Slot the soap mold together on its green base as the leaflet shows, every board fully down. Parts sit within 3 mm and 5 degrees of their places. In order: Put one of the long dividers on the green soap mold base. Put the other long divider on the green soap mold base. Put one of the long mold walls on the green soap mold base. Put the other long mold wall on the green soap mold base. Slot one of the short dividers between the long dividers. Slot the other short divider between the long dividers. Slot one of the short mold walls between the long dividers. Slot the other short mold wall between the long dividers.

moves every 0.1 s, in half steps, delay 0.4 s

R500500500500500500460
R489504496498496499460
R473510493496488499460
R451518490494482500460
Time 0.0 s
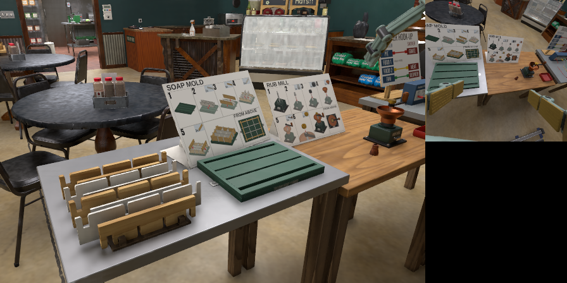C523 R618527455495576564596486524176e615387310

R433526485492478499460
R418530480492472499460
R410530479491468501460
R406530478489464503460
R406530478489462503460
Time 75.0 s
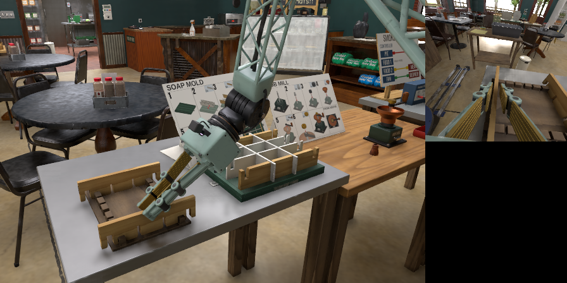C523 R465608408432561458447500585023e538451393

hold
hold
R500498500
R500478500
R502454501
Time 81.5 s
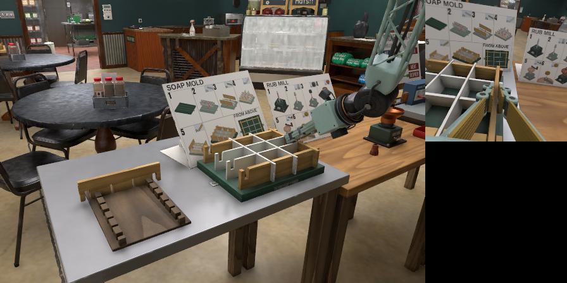C523 R570603508458561568585500552011e597448395

R500498500
R500484500
R498464499
R482444492500492500500
R459434485498484499500
R431454474497476501500
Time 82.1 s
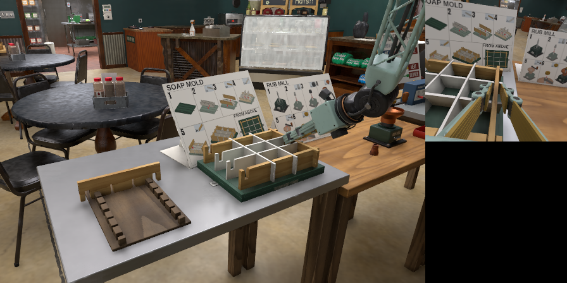C523 R570603508458561568585500552026e597448395

R406484466499466502500
R395504462501462503500
R394506458501460504500
R393504455499458504500
R393506460499458504500
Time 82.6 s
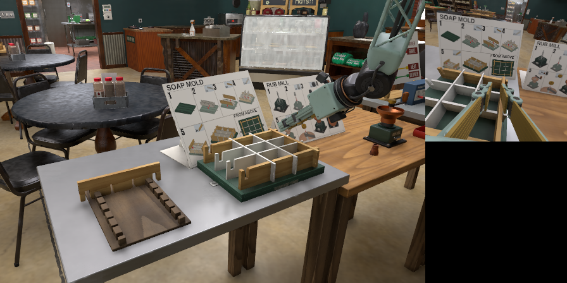C523 R562590505452561563580500561026e593439389

R391502459499458504500
R394502458499460504500
R394504458499460504500
R394504458498460506496
R394504458498458506500
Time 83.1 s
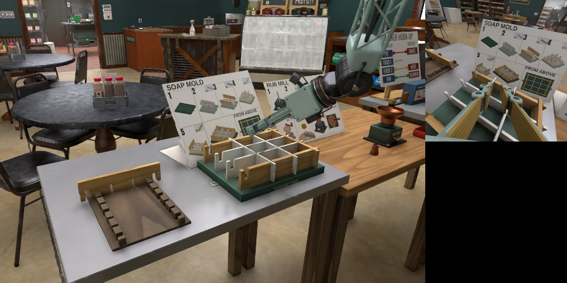C523 R533591495433560544554500584026e585442392

R394504458501460504500
R394504458501460504500
R392504457501460504500
R395504460499460504500
R395504460499462504500
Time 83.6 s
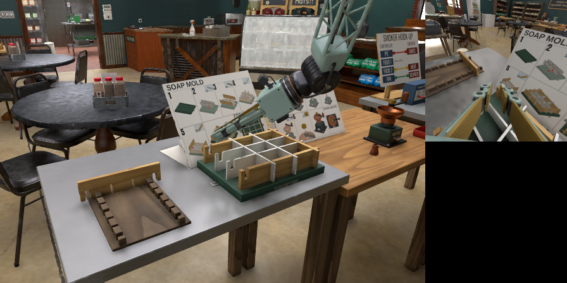C523 R505591484421559517522501598022e573448397

R396504458499462504500
R394502458500462506500
R394504458500462506500
R396506458499464504500
R402516458499470504500
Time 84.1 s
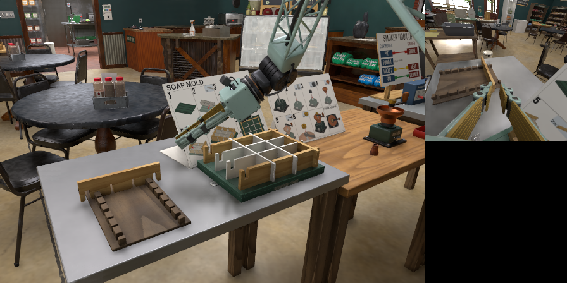C523 R476592473420559488486501599022e556457402

R410524461500476506500
R433530468500486506500
R459528478499494504500
R482514490
R494506498
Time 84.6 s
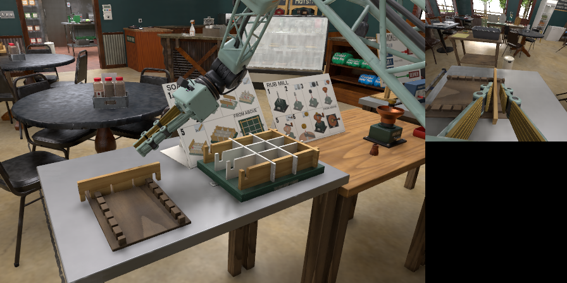C523 R448594462428558461453501588022e536471406

hold
hold
R497516497
R494530494
R488538492
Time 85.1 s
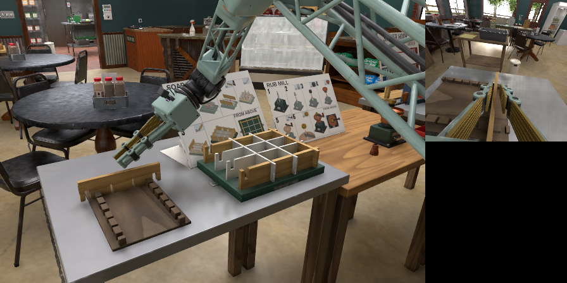C523 R437599457430556455446500584022e528478407

R488530492
R491522495
R496516499
R500508500
hold
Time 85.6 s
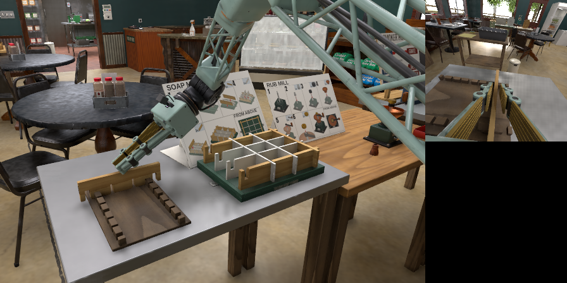C523 R436604456430556456447500585022e526481408

hold
R500500500500500500478
hold
hold
hold
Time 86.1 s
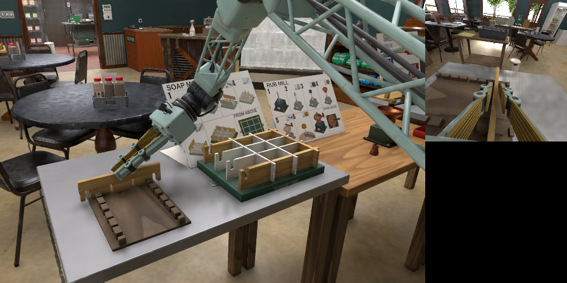C523 R435608455430556456447500585022e525483409

hold
hold
R500496500
R500476500
R504452501
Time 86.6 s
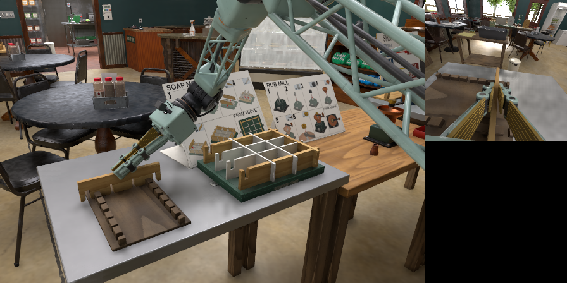C523 R435608455430556456447500585011e525483409

R515424507
R526410517501502498500
R549414524500510500500
R565434527500520500500
R570462523499530502500
R564484516497534501500
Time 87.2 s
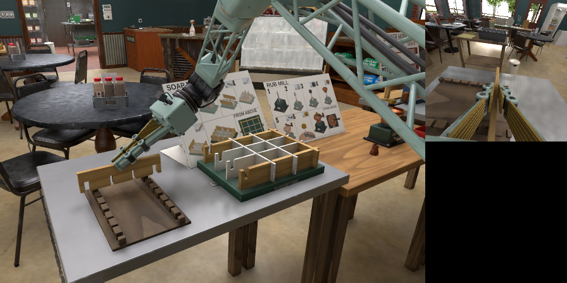C523 R436599456429556457447500585011e527477406

R559496513498536499500
R557498512499536497500
R558496510501536496500
R558500510501536496500
R556500508499536496500
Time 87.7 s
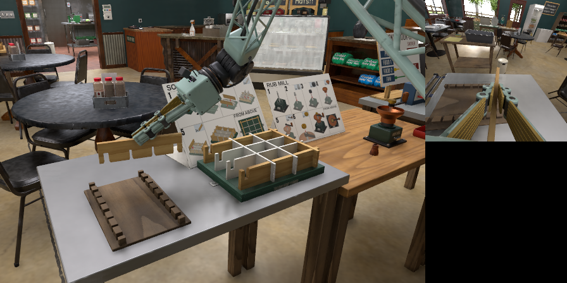C523 R452584461421555473467500594011e541459400

R558500510499536496500
R557498512499536497500
R558500510499536497500
R558500510499536497500
R558500510499538497500
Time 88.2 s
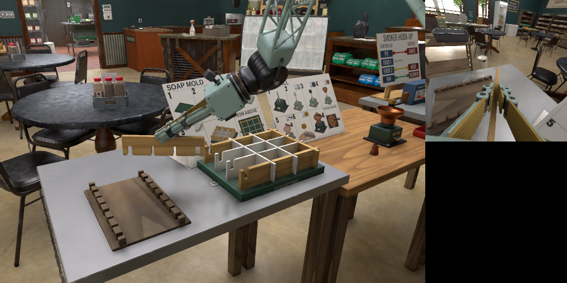C523 R467584464416555502502500600011e552444392

R555498511499538497500
R556500509499538497500
R556500509501538498500
R557500512501538498500
R556500514501538498500
